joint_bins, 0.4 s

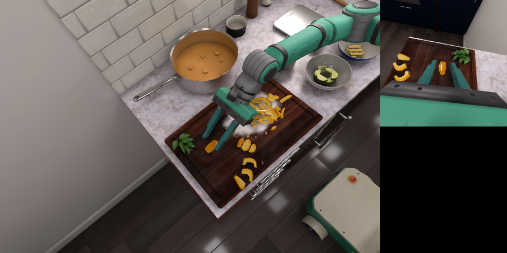R joints 17 70 -83 107 -103 58 -6, 514 490 63, -3 70 -71, 100 4 0, 47. Camera 263 646 784, 42 -16 -89, -62 -77 -15

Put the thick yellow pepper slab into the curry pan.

126 124 124 125 123 125 127 94
